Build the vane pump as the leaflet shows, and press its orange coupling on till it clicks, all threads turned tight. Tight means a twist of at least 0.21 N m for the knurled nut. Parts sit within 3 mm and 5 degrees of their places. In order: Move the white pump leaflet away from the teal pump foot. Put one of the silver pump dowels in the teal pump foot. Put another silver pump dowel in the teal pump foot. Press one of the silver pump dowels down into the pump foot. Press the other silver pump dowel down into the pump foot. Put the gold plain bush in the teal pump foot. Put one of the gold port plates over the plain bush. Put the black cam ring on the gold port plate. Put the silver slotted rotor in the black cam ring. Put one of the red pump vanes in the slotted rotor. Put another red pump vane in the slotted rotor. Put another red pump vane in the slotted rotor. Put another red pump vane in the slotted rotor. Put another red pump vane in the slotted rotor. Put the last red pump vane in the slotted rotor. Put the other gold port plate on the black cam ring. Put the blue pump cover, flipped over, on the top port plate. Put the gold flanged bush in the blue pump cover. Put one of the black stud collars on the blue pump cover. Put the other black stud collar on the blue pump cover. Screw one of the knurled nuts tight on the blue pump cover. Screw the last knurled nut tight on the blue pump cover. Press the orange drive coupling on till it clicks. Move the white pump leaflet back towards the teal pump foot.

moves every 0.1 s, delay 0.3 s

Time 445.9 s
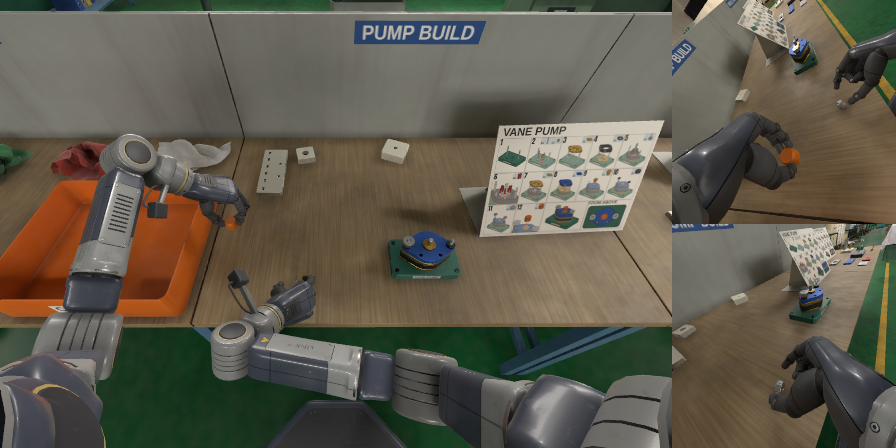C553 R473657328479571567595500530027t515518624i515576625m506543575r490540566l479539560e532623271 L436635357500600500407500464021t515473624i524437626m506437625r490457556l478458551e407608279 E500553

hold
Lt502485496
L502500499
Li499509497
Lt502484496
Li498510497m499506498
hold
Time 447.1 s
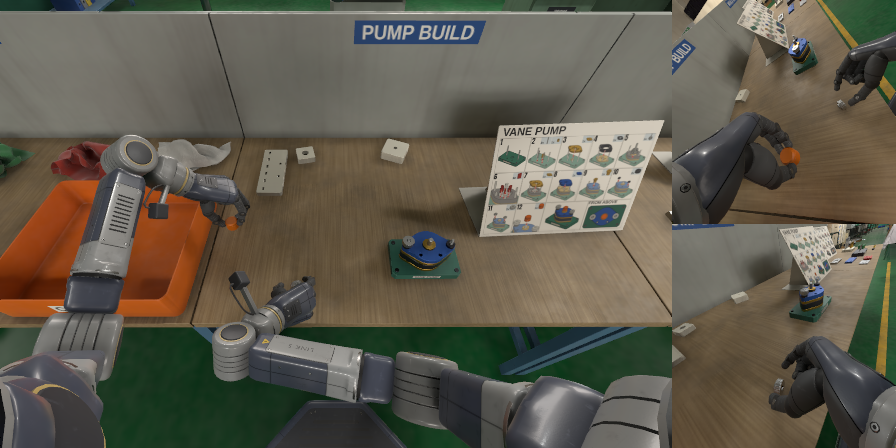C553 R473658329479571567595500530027t515518624i515576625m506543575r490540566l479539560e532623270 L436635357500600501407500464021t515473624i524437626m506438625r490457556l478458551e407609279 E500553

R502511502
R501510500
R501510499500500500500
R501508499
R501505500
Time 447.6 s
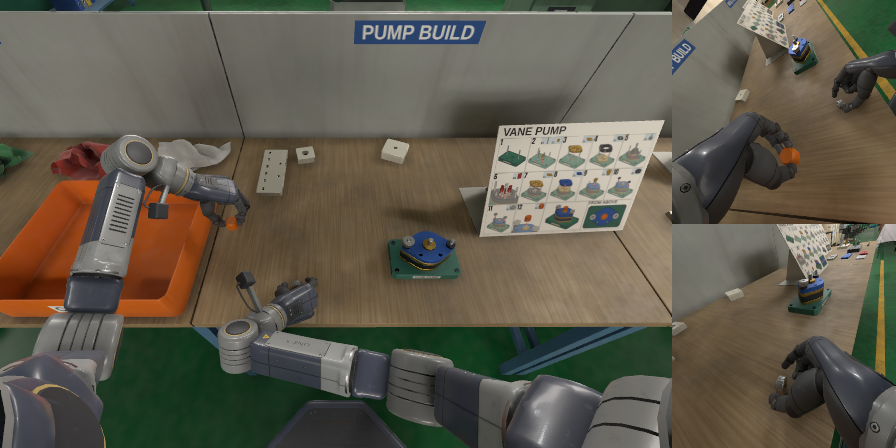C553 R474665332481571568596500526027t515518624i515576625m506543575r490540566l479539560e530622271 L436635357500600501407500464021t515473624i524437626m506438625r490457556l478458551e407609279 E500553

hold
R501499499
hold
hold
hold
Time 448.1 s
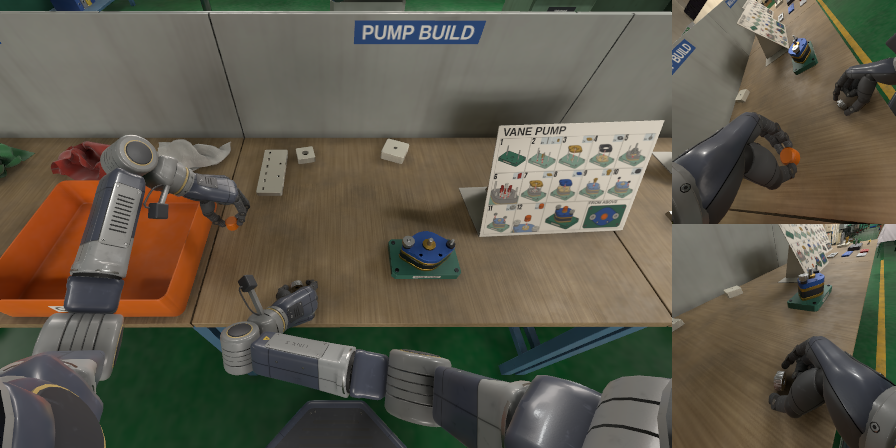C553 R473668332481571568596500526027t515518624i515576625m506543575r490540566l479539560e529622271 L436635357500600501407500464021t515473624i524437626m506438625r490457556l478458551e407609279 E500553

Rt500505500i500496500
R500499498500501499500
Rt500505500
Rt500504500i500496500 Lt501484496
R501500499t500504500
Rt500504500i500496500
Rt499504500i499497500
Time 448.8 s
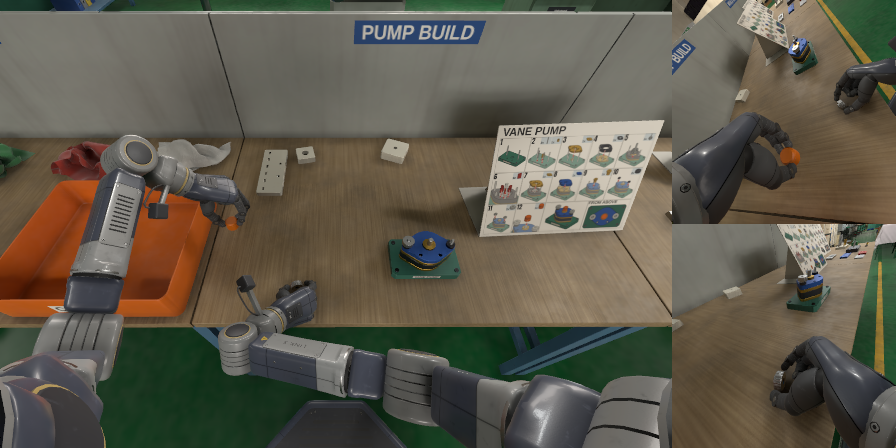C553 R473668332482571568597499526020t515523624i516572625m506543575r490540566l479539560e529622271 L436635357500600501407500464021t515473624i524437626m506438625r490457556l478458551e407609279 E500553

Rt499504500i499496500
Rt500501500i500499500
Rt501505499i501495499m500500498r500500499l500500499
Rt501509497i501491497m500500497r500500497l501500497
Ri501491498m500500497
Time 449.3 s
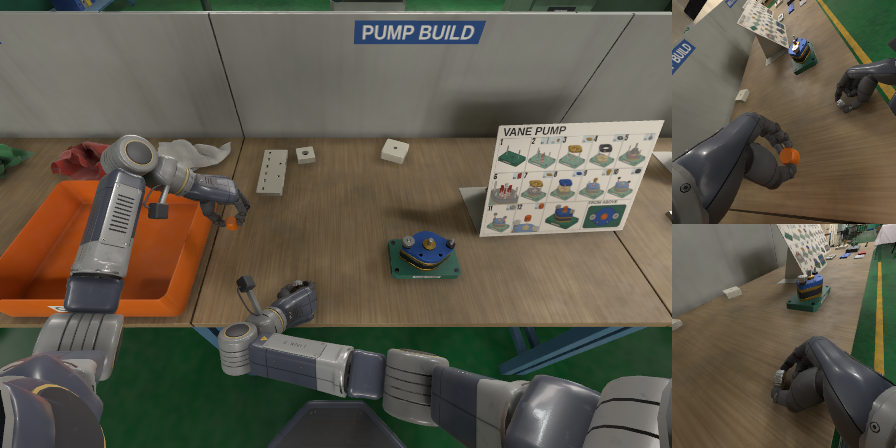C553 R473668332482571568597499525014t515527625i515568625m506543575r490540566l479539560e529622271 L436635357500600501407500464021t514473624i524437626m506438625r490457556l478458551e407609279 E500553

R501499499t501510497i501491498m500500497r500500497l501501497
R501496499500500501500m500500497r500500497
R502493499m500500497r500500497l500500498
R502492500i501490498m500500497r500500497l500500498
R501491500
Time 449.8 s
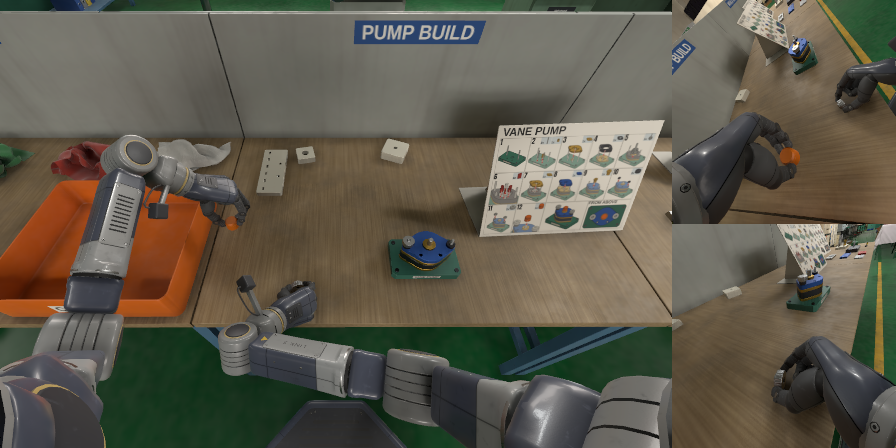C553 R473668332482571568597500526013t515528624i515567625m506543570r490540562l479540556e529622271 L436635357500600500407500464021t514473624i524437626m506438625r490457556l478458551e407609279 E500553

R501488499t500509498m500500497r500501497l500501498
R501486499
R501485499m500500497l500501498
R501485499
R501490499t501510498m500501498r499501499l500501498
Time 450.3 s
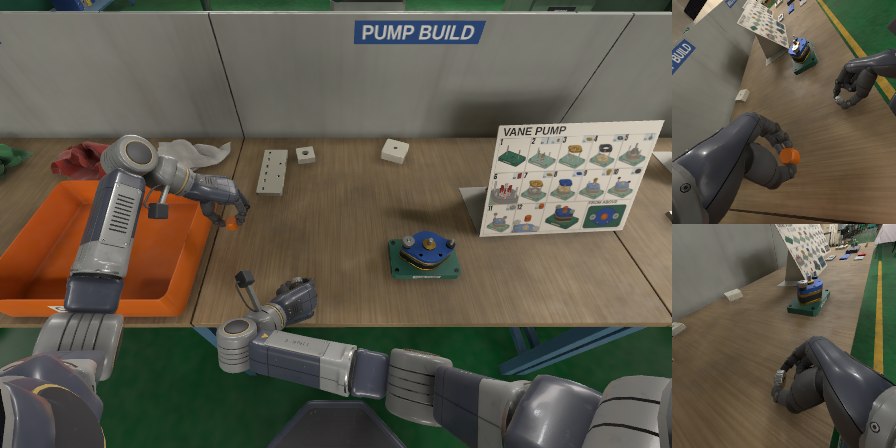C553 R474663332482571568597500526013t515528624i515567625m506543566r490541558l479541553e530622271 L436635357500600501407500464021t514473624i524437626m506438625r490457556l478458551e407609279 E500553

hold
hold
Rm500501500r500502499
R501499499500499500500
R502499500499498498500
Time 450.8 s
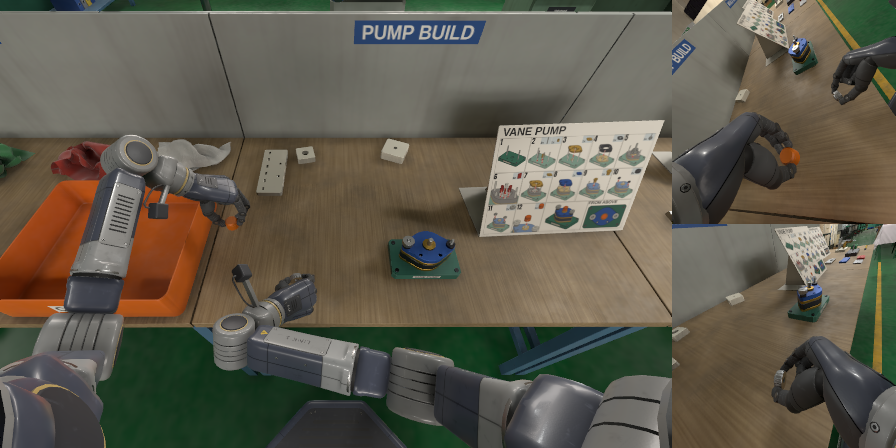C553 R474658332482571568597500526013t515528624i515567625m506544563r490542556l478542551e530622271 L436635357500600501407500464021t514473624i524437626m506438625r490457556l478458551e407609279 E500553

R503499501497496496500
R504499502495494493500
R505499502493493491500
R506498503492492490500
R507498504491491488500
R506499504491491488500
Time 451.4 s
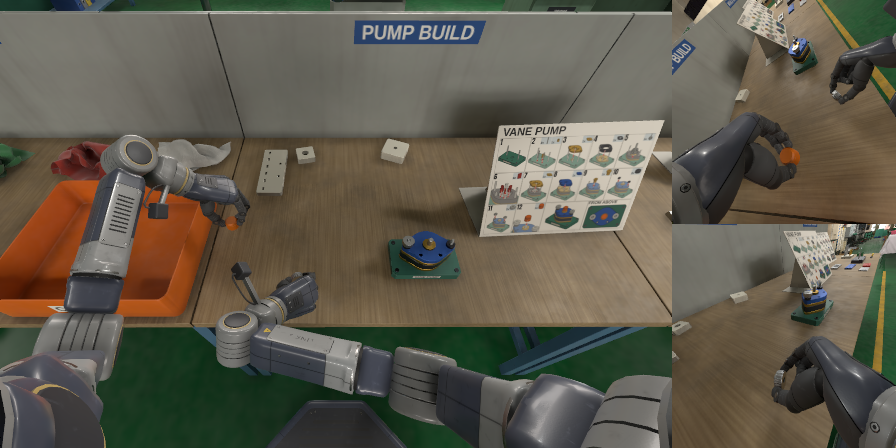C553 R475658333483575564595495531014t515528624i515567625m506545563r490543556l478542550e531622272 L436635357500600501407500464021t514473624i524437626m506438625r490457556l478458551e407609279 E500553

R506498504491491488500
R506498504491490488500
R506499504491490488500
R506499504491490488500
R506499504491491487500
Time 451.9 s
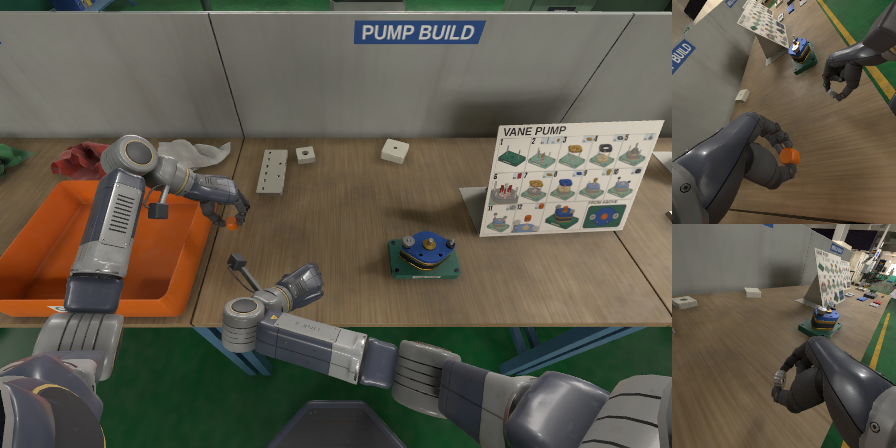C553 R478659334491587548585482549014t515528624i515567625m506545563r490543556l478542550e533622274 L436635357500600501407500464021t514473624i524437626m506438625r490457556l478458551e407609279 E500553

R506499504490491487500
R506499504490490488500
R506499504491490488500
R506500503491491488500e500495510
R506500503491491488500e500494511
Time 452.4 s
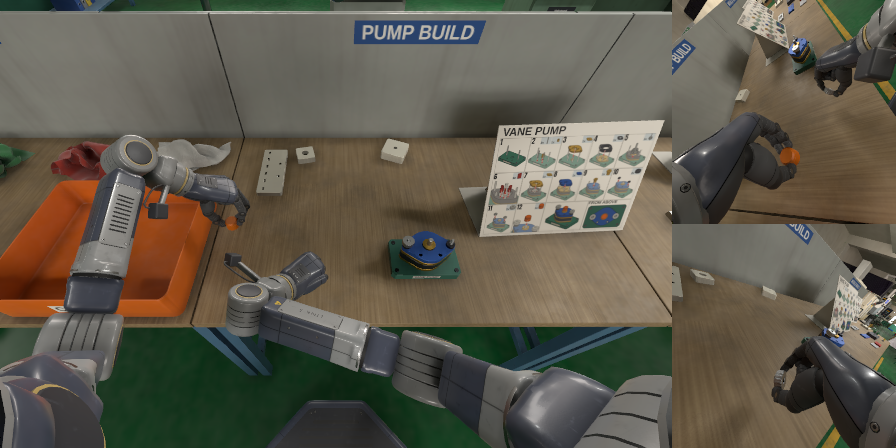C553 R481659336507595531569473567014t515528624i515567625m506545563r490543556l478542550e533620277 L436635357500600501407500464021t514473624i524437626m506438625r490457556l478458551e407609279 E500553

R505499504491490488500 Lt501485496i499511496
R506500504491490488500
R506500503491491488500
R505499503491491488500
R505500503490490487500
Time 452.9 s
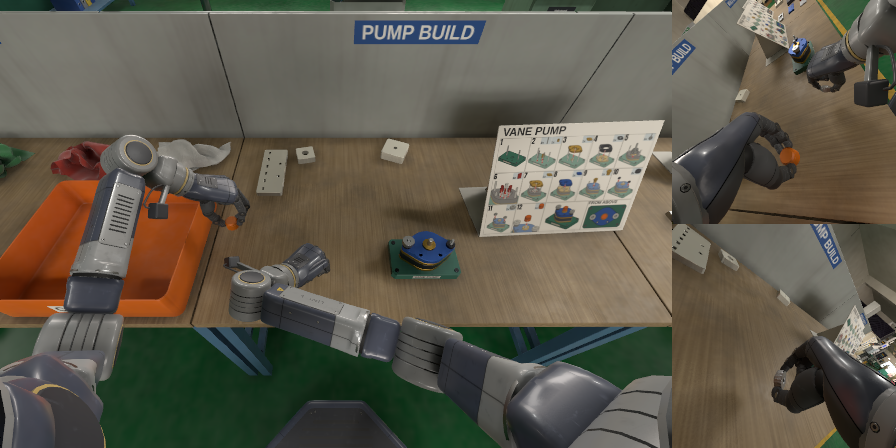C553 R484659338525595517548473583014t515528624i515567625m506545563r490543556l478542550e534618282 L436635357500600501407500464020t514473624i524437625m506438625r490457556l478458551e407609279 E500553

R505500503490490488500
R506500503491490488500 Lt503484496
R506500503491490488500
R506501503491491488500
R505501503491491488500
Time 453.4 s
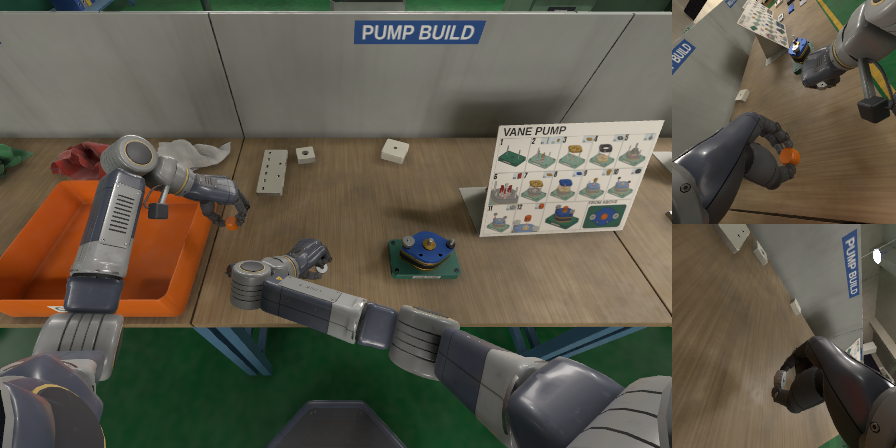C553 R488659340545589506525480595014t515528624i515567625m506545563r490543556l478542550e532616285 L436635357500600501407500464020t513473624i525438625m506438625r490457556l478458551e407609279 E500553

R505502503491491489500
R505505502493492490500 Lt504484496
R505509501494494492500
R503513500496496496500
R501514499499498499500
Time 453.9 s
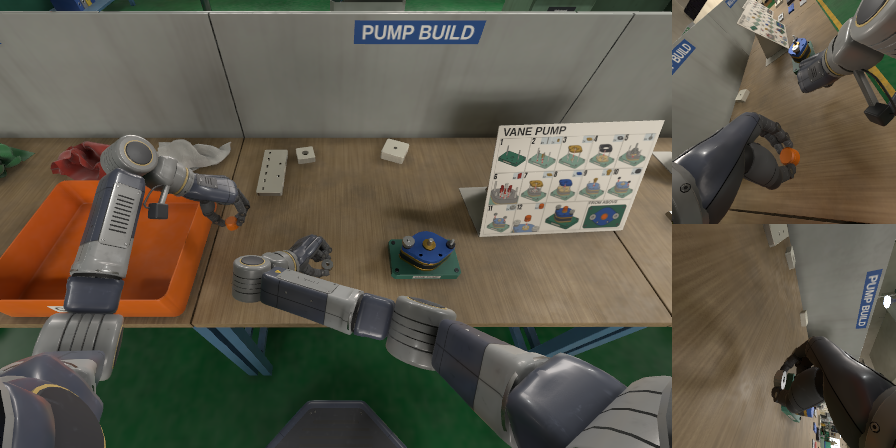C553 R491660342564577502504494600014t515528624i515567625m506545563r490543556l478542550e531613288 L436635357500600501407500464020t514473624i525438625m506438625r490457556l478458551e407609279 E500553

R501509499
hold
R501500499
hold
R501499499500500500500
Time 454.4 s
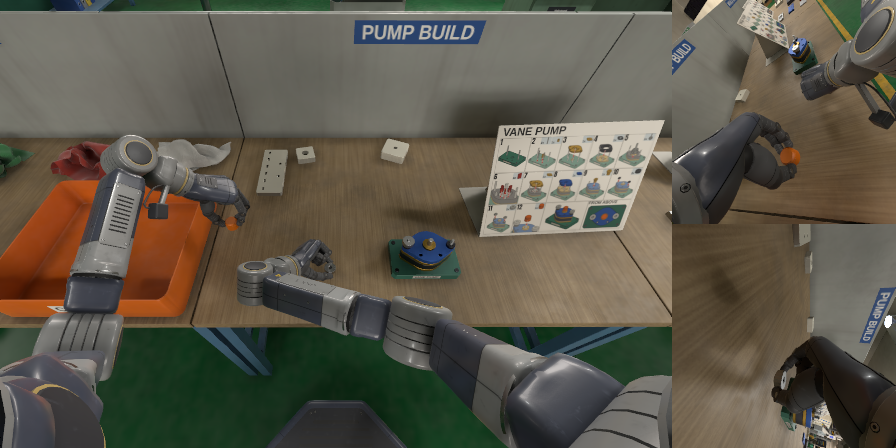C553 R492665343570571502497500600014t515528624i515567625m506545563r490543556l478542550e530613288 L436635357500600501407500464020t515473624i525437625m506438625r490457556l478458551e407609279 E500553

hold
R501500499
R501502499500501499500
R501505498
R501506499
R501505499
R501504499
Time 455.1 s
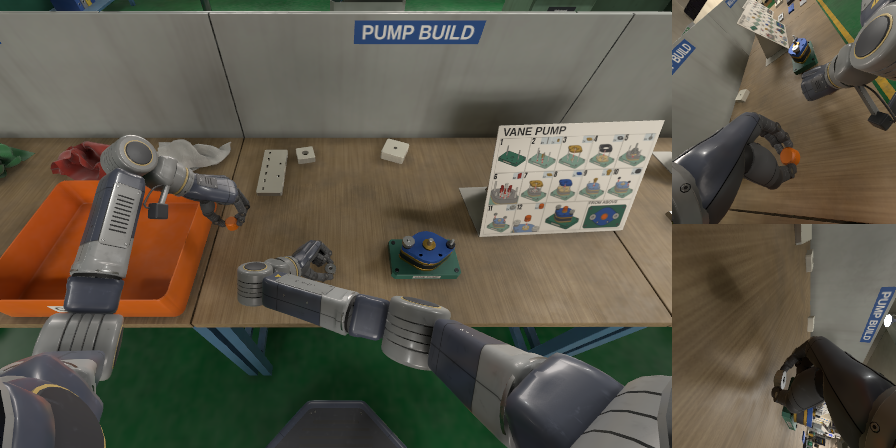C553 R493667343571570501498500600014t515528624i515567625m506545563r490543556l478542550e529613288 L436635357500600501407500464020t515473624i525437625m506438625r490457556l478458551e407609279 E500553

R501503499
Li497511496m500504499
hold
hold
R501500499t500505499i501495499
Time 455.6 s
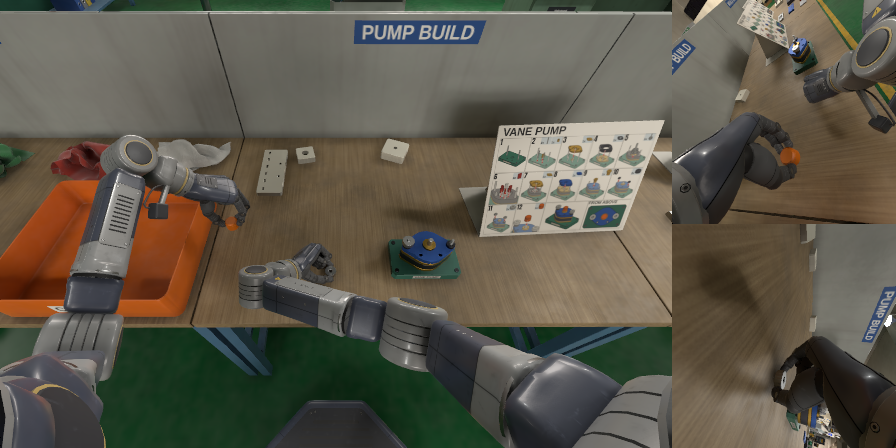C553 R493669343571570501498500600014t515528624i515567625m506545563r490543556l478542550e528613287 L436635357500600501407500464020t515473624i525437625m506438625r490457556l478458551e407609279 E500553

Rt501500500i500499500
Rt500499500i500502500
Rt500498500i500503500
Rt500497500i500504500
Rt500492500i500507500m500499503r500499502l500499501
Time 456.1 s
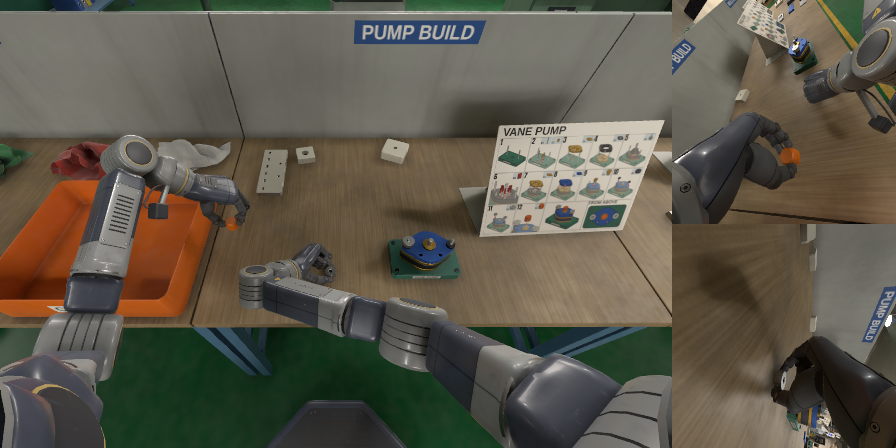C553 R493670343571570501498500600015t515526624i515568625m506545563r490543556l478542550e528613287 L436635357500600501407500464020t515473624i524437625m506438625r490457556l478458551e407609279 E500553

Rt500492500m500499507r500496504l501498505
Ri500504500m500498507r500499505l500499504
Rm500500506r500499503l501498504
Rm500500504r500501504l501499504
Rm500500503l501499504
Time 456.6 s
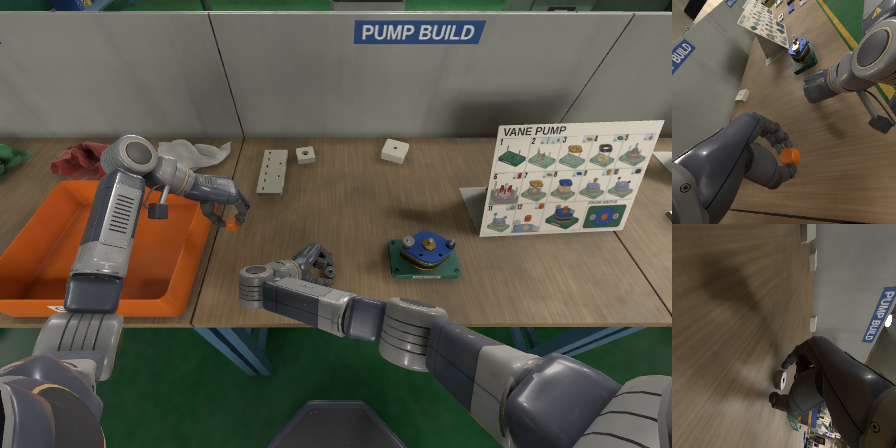C553 R493670343571570501498500600027t515518624i515576625m506544568r490541559l478540554e528613287 L436635357500600501407500464020t515473624i524437625m506438625r490457556l478458551e407609279 E500553

Rm500500502r500501503
Rr500500502
Rl500500501
Rr500499501
R501499499r500499501
R501493499500500501500
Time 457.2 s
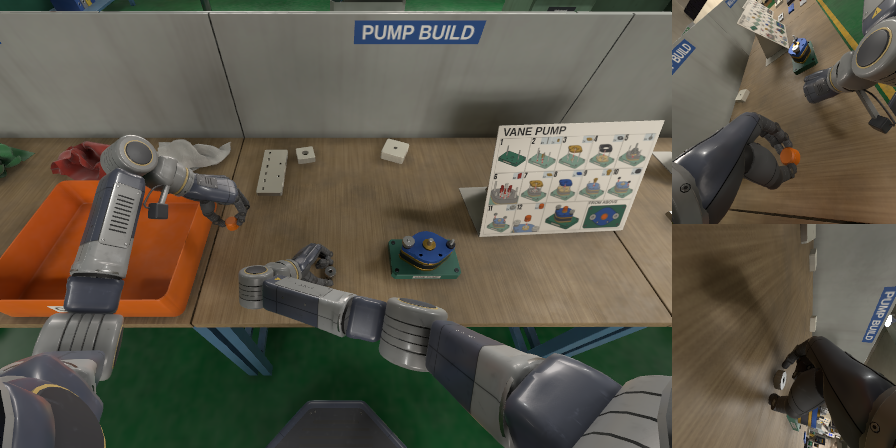C553 R493670343571570501498500600028t515517624i515577625m506544574r490541565l479539559e528613287 L436635357500600501407500464020t515473624i524437625m506438625r490457556l478458551e407609279 E500553

R501483499500500502500
R503479499500500507500
R505483498499500514500
R506487497499500520500
R507489497500500525500
R507489498500500526500e533516480
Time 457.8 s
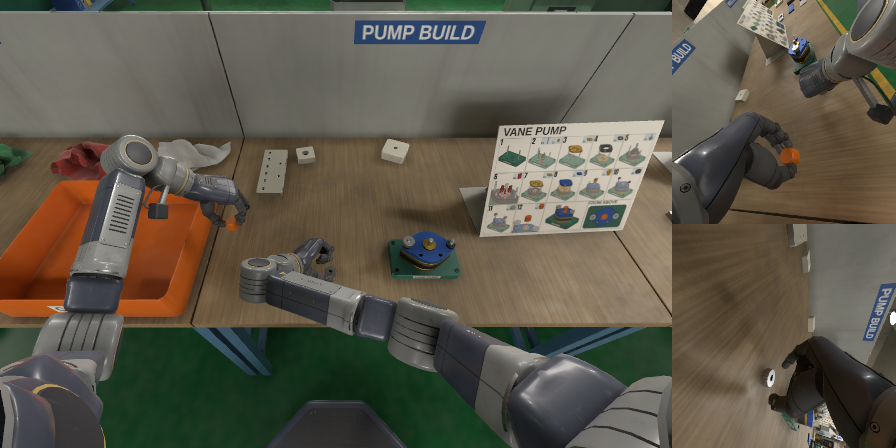C553 R493663343565576501498500600028t515517624i515577625m506544574r490540566l479539560e532614288 L436635357500600500407500464020t515473624i524437625m506438625r490457556l478458551e408609279 E500553

R507489498500500526500e529514477
R506491497500500524500
R506493497500501520500
R505494498500501515500
R504496499500500511500
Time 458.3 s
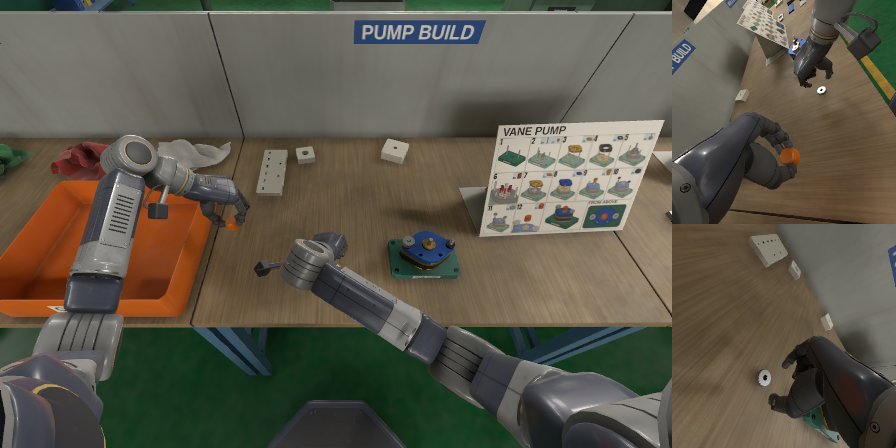C553 R494658342523597500498501600028t515517624i515577625m506544574r490540566l479539560e549623278 L436635357500600500407500464020t515473624i524437625m506438625r490457556l478458551e407609279 E500553

R503497499500500507500 L501499499
R501499499
hold
hold
hold
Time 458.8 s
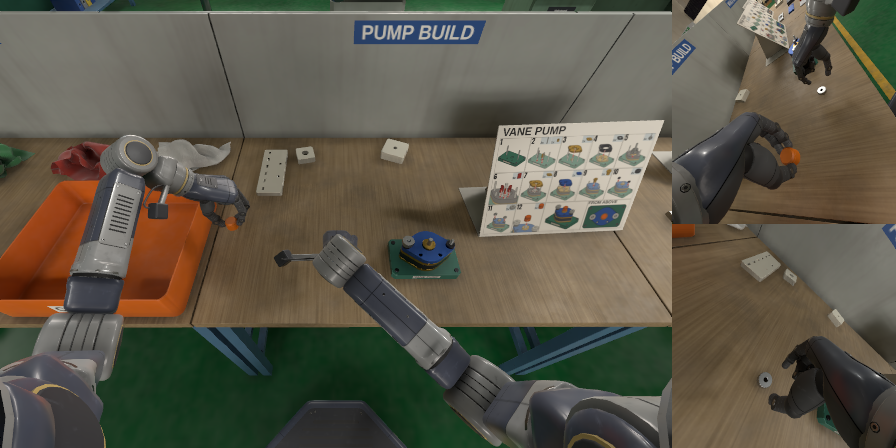C553 R495656342501600499498501600028t515517624i515577625m506544574r490540566l479539560e555627267 L436635357500600500407500464020t515473624i524437625m506438625r490457556l478458551e407609279 E500553

Rt500499500i500502500m500500501
Rt500493501i502509501m499501512
R501499499t500483501i505518501m498511532
Rt500476499i506520500m499539546 Lt501484495i498512496
Rt500479498i506519498m501559536
Ri504511498m502548516
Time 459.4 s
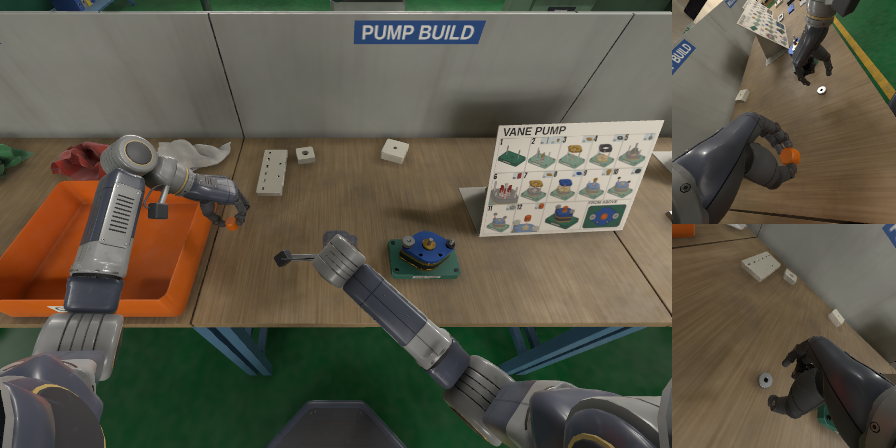C553 R495656342501600499498501600032t515515625i515580626m506543578r490540566l479539560e555627267 L436635357500600501407500464020t515473624i524437625m506438625r490457556l478458551e407609279 E500553

Rm502526501
hold
Rt500499500
Rt500512501i500492501m500491500
Rt500516501i500488501m500488500
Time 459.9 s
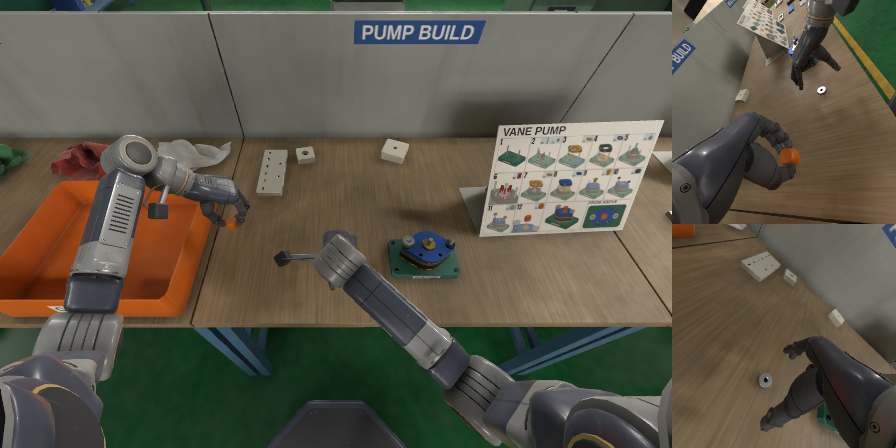C553 R495656342501600499498501600096t515489623i523605624m507605626r490540566l479539560e555627267 L436635357500600501407500464020t514473624i524437625m506438625r490457556l478458551e407609279 E500553

Rt500513501i501490500m500488500 Lt503484496
Ri501495498m500488500
Ri500493499m500488500
Rt500502498i500489500m500488500
Rt500508499i500488500m500488500
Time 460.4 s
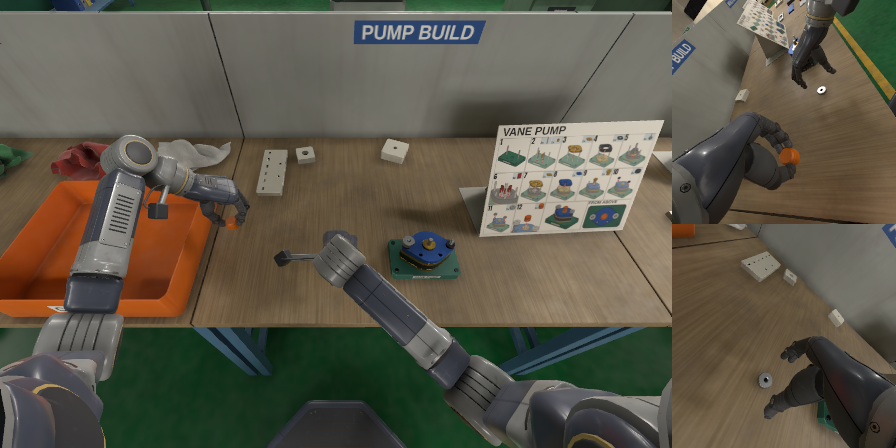C553 R495656342501600499498501600077t515502626i523592626m507595625r490540566l479539560e555627267 L436635357500600501407500464020t514473624i524437625m506438625r490457556l478458551e407609279 E500553

Rt500510500i500489500m500495500
Rt500511500i500495500m500495500
Rt500504500i500498500
Rt502522496i499489498m499487497r500500498l500501498
Rt500503500i500498500m500499500r500500501l501500500
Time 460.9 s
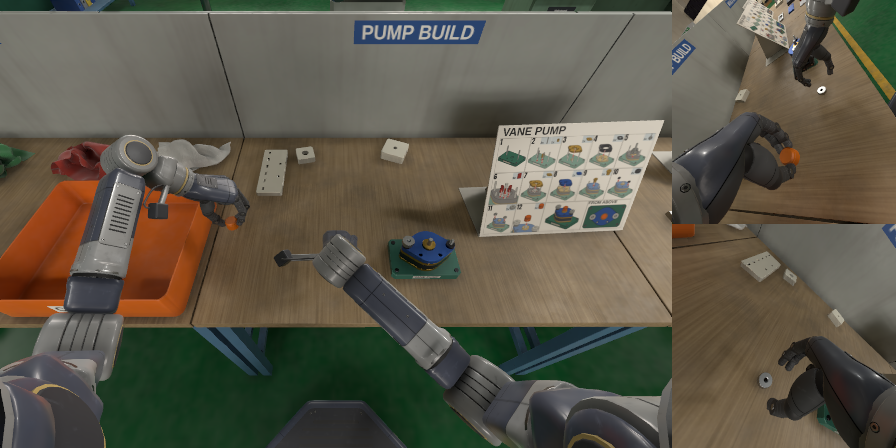C553 R495656342501600499498501600050t515512624i524576625m507577625r490540566l479539560e555627267 L436635357500600501407500464020t514473624i524437625m506438625r490457556l478458551e407609279 E500553

Rt501517496i499491498m500493498r500500499l500500499
Rt499493501i501505500m500506501r500500501l500500501
Ri501505501m500505501 Lt504484496m501505498
hold
Rt500496501
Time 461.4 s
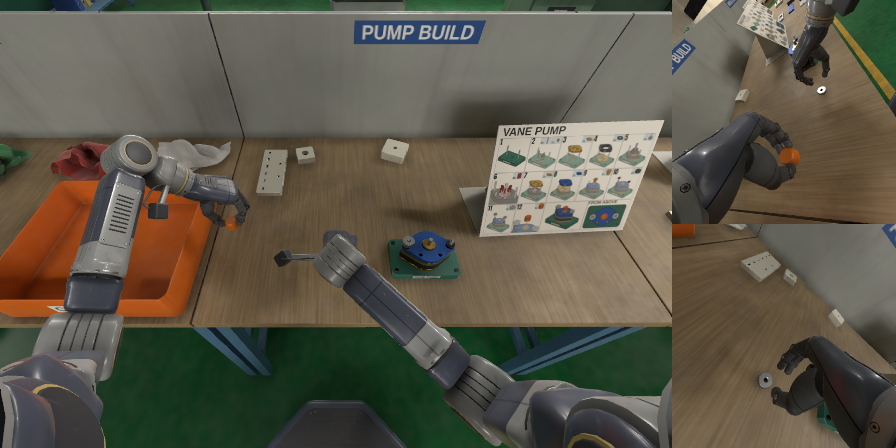C553 R495656342501600499498501600028t516526623i523570625m506569624r490540566l479539559e555627267 L436635357500600501407500464020t514473624i524437625m506438625r490457556l478458551e407609279 E500553

Lt502488497i498510497m500503498
Lm500502499
Lt502487497
hold
hold
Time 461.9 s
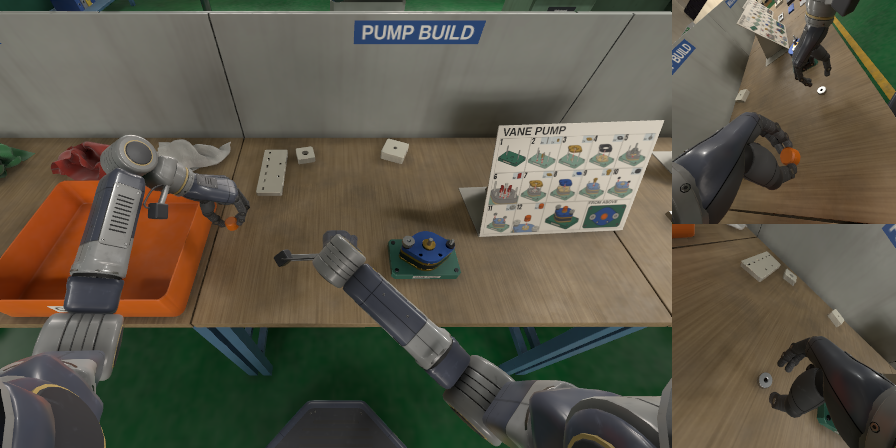C553 R495656342501600499498501600040t515519624i524575626m506574625r490540566l479539560e555627267 L436635357500600501407500464021t515473624i523437625m507438625r490457556l478458551e407609279 E500553

R500503500
R499510501501500501500
R499515502
R499518503
R498517503501499500500
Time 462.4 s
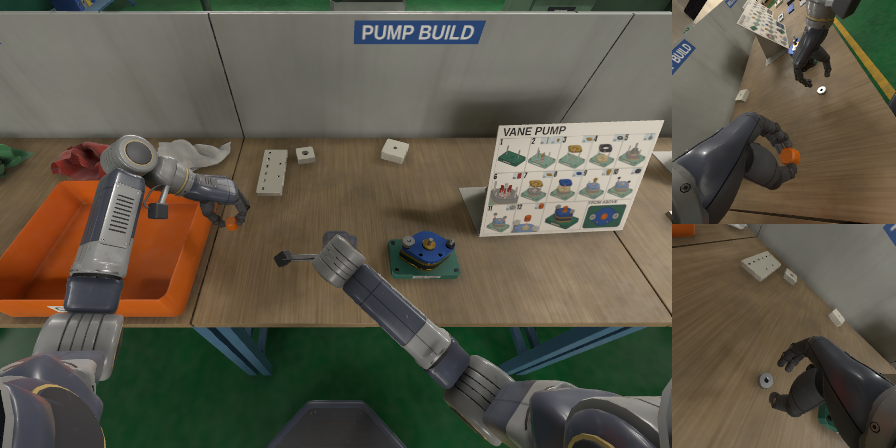C553 R495657342501600500498500600041t515519625i524575626m506574625r490540566l479539560e555627268 L436635357500600501407500464021t515473624i523437625m507438625r490457556l478458551e407609279 E500553

R499514501
R500511499500500501500
R501509499
R501507499
hold
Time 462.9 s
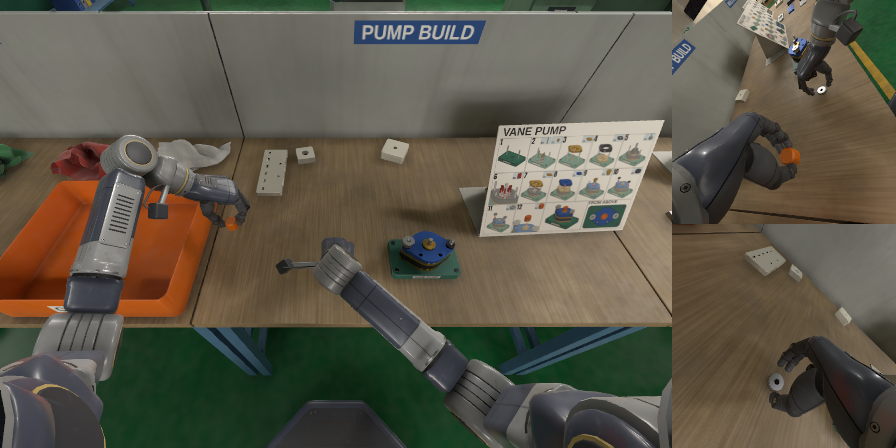C553 R494666344500600501498499600041t515519625i524575626m506574625r490540566l479539560e555627266 L436635357500600500407500464021t515473624i523437625m507438625r490457556l478458551e407609279 E500553

hold
hold
Rt500506500i500494500m500495500
Lt501488497i499509497m500503499
Rt500506500i500494500m500495500
Rt500505500i500494500m500495500
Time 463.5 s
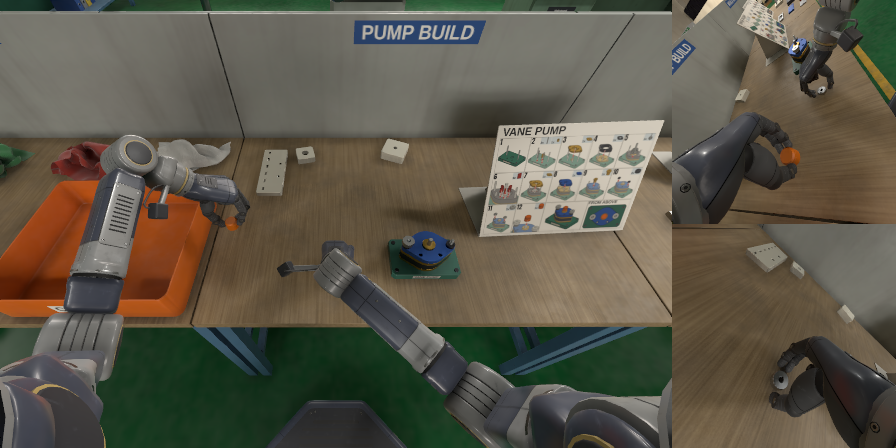C553 R494669343499600500498500600040t515519625i524574626m506574625r490540566l479539560e555627265 L436635357500600501407500464021t515473624i523437625m507438625r490457556l478458551e407609279 E500553

Rt500505500i500494500m500495500
Rt500502500m500495500
Ri499497499m500499500
Rt501508498i499496499m500498499r500500499l500500499
Rt501514496i499494498m500496498r500500497l500500497
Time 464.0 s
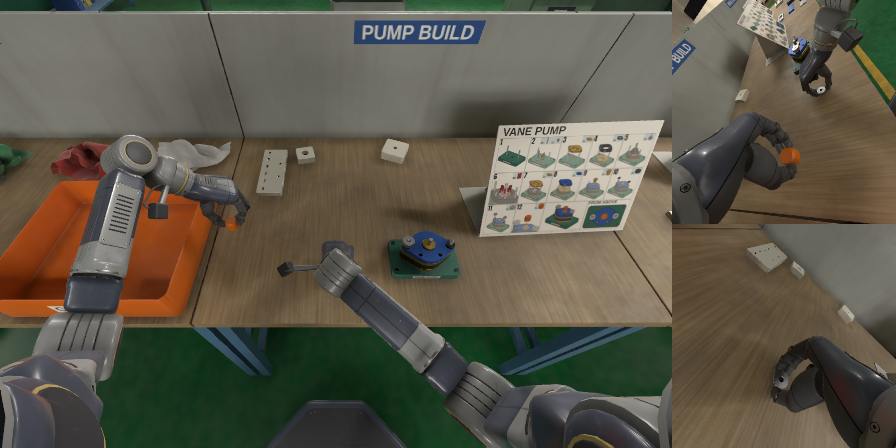C553 R494669343499600500498500600025t515526625i524566626m506566625r490540566l479539560e555627265 L436635357500600501407500464021t515473624i524437625m507438625r490457556l478458551e407609279 E500553

Rt502517495i499492497m500494497l501500497
Rr500500497
Ri498490498m500493498r500500497l501501498
Rl501501498
Rr500500497l500500498
Rl500500498
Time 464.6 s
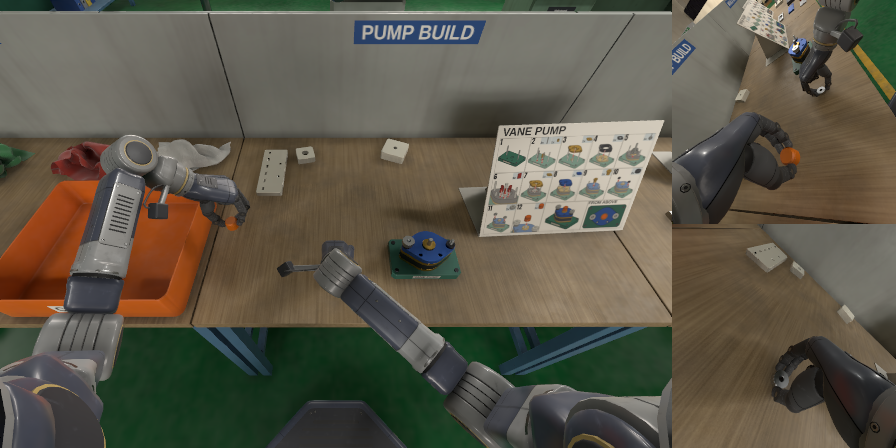C553 R494669343499600500498500600022t515528624i524565625m506565625r490540563l479539557e555627265 L436635357500600500407500464021t515473624i524437625m507438625r490457556l478458551e407609279 E500553

Rr500501497l500500498
hold
Rr500501498l500501498
hold
R500498500
R500496500500500499500r499501499l500501499
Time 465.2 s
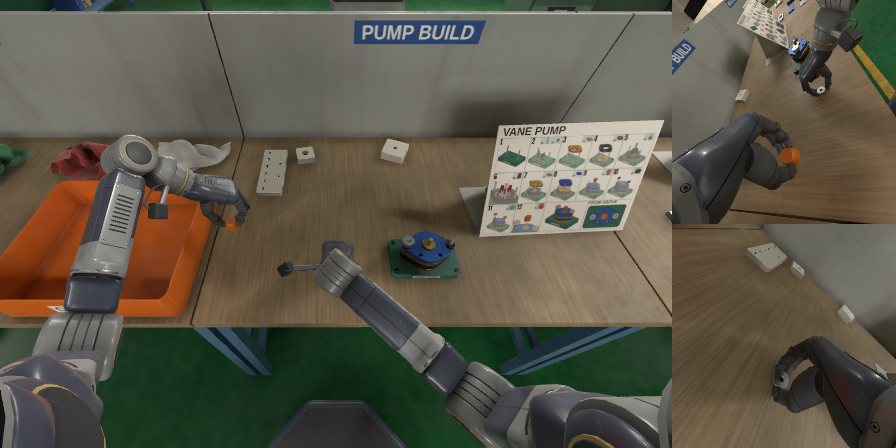C553 R494669343499600500498500600022t515528624i524565626m506565625r490541558l479540553e555627265 L436635357500600501407500464021t515473624i524437625m507438625r490457556l478458551e407609279 E500553

R501494499
R501491499
R501487499
R501483499
R501485499
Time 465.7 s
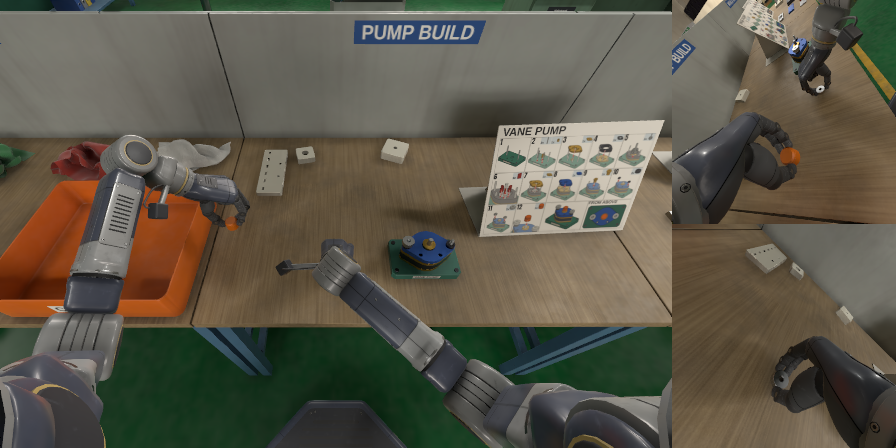C553 R494667343500600500498500600022t515528624i524565626m507565625r490542556l478542551e554627266 L436635357500600500407500464021t515473624i524437625m507438625r490457556l478458551e407609279 E500553

hold
hold
hold
hold
R509495500500499500500
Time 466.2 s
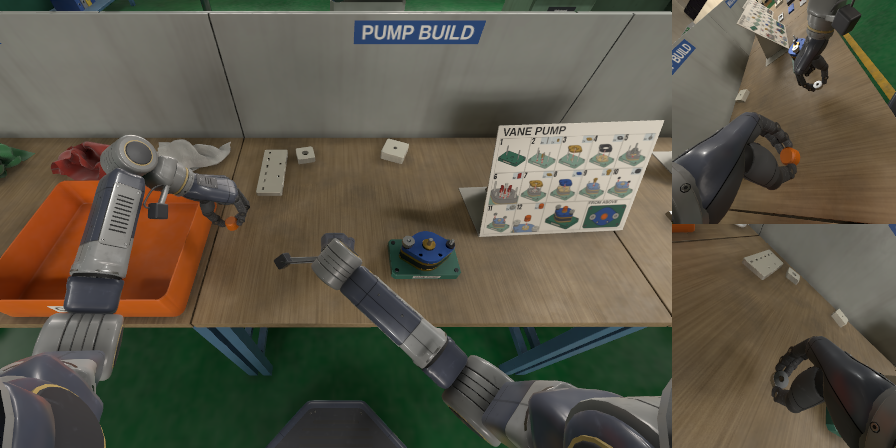C553 R494661344500600500498500600022t515528624i524565626m507565625r490542556l478542551e554627267 L436635357500600501407500464021t515473624i524437625m507438625r490457556l478458551e407609279 E500553

R519489501500498500500 Lt503488497
R528485503500498501500
R535482503500497501500
R541478504500496500500
R545476504500495500500
R547475505500495500500
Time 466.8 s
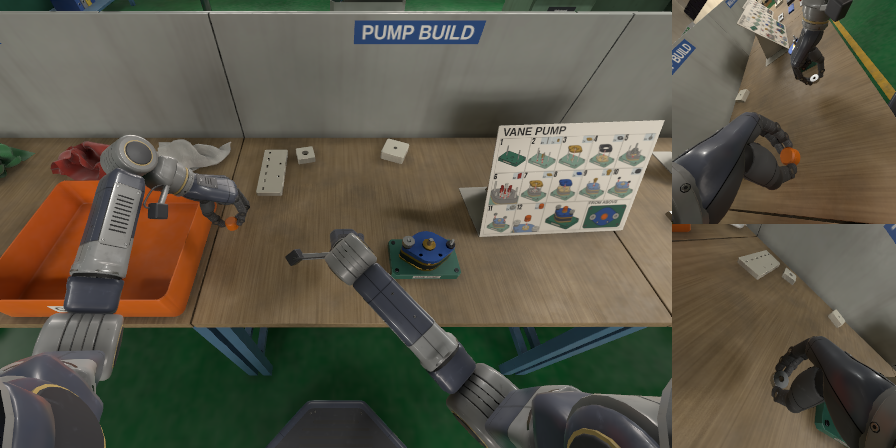C553 R501657345500600500496500600022t515528624i524565626m507565625r490542556l478542551e556627264 L436635357500600500407500464021t515473624i524437625m507438625r490457556l478458551e407609279 E500553

R548475505500495500500e510499502
R548475505500495500500e512498507
R547475505499496500500e511496510
R547475506500496500500e513494513
R547475505500495500500
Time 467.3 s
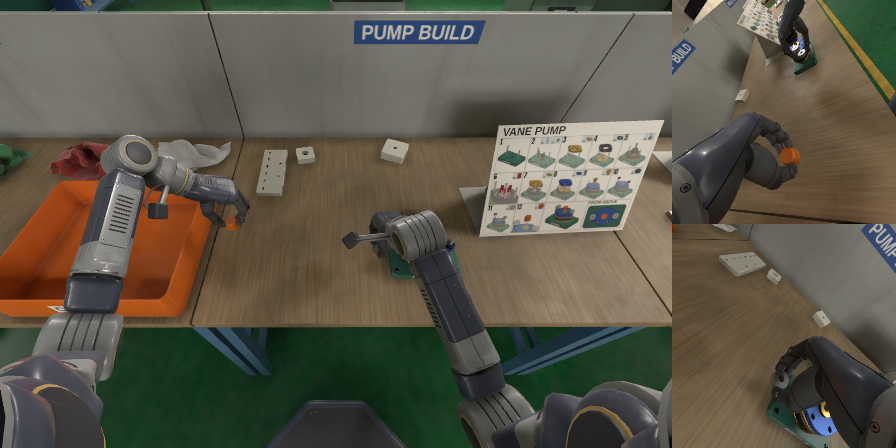C553 R525644348499600500487500599022t515528624i524565626m507565625r490542556l478542551e560628259 L436635357500600501407500464021t516473624i524437625m507438625r490457556l478458551e407609279 E500553

R547476505500495500500
R547478505500496500500
R546491505499496500500
R541507504500496500500 Lt501488497
R526522502
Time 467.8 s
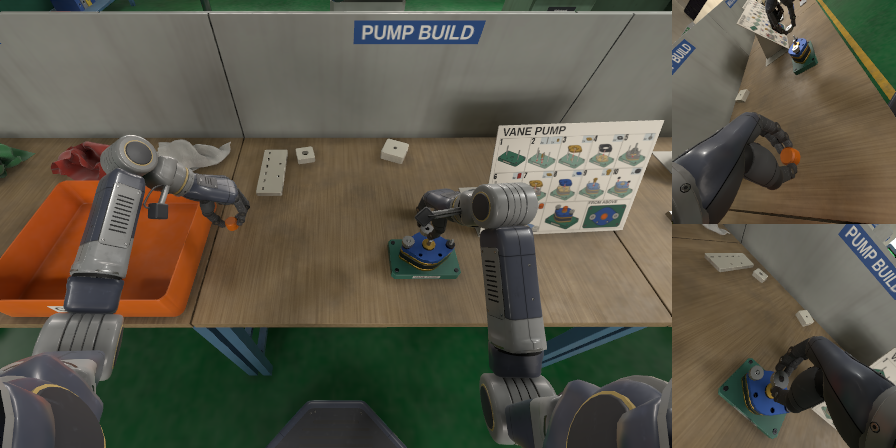C553 R549632351499600500479500598022t515528624i524565626m507565625r490542556l478542551e567626265 L436635357500600501407500464021t516473624i524437625m507438625r490457556l478458551e407609279 E500553

R511529500500499499500
R503526499
R500518499
R499509499
hold
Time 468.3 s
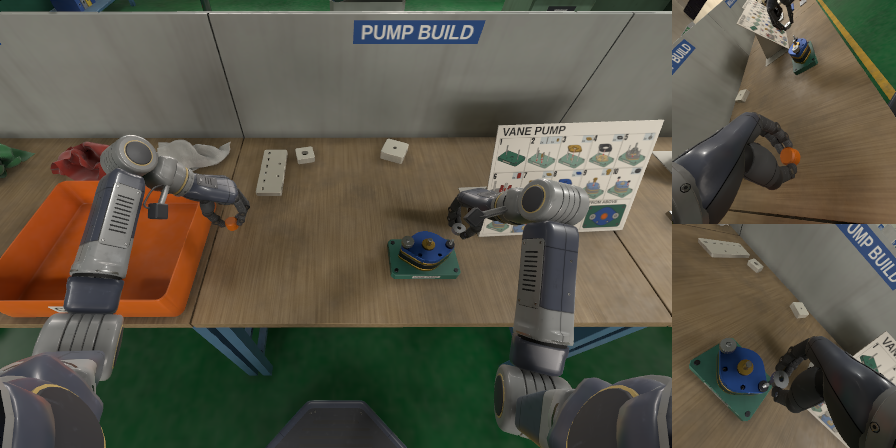C553 R568635354499600500473500596022t515528624i524565626m507565625r490542556l478542551e570625265 L436635357500600501407500464021t515473624i524437625m507438625r490457556l478458551e407609279 E500553

R500500499
hold
hold
R499501499
R499504499500500501500
R500505499t502514497m499493497r500501500
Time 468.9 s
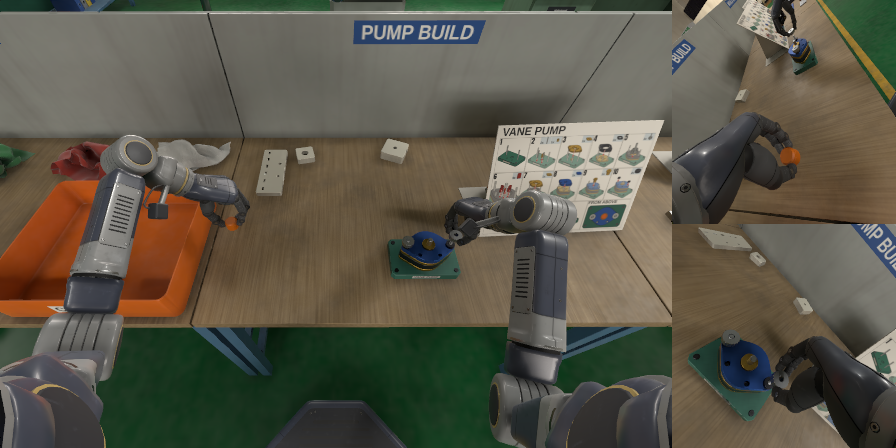C553 R568642354500600499472500596022t515528624i524565626m507565625r490542556l478542551e568626263 L436635357500600500407500464021t515473624i524437625m507438625r490457556l478458551e407609279 E500553

R501503499
R500502498
R500502498
R500502499
R500503499
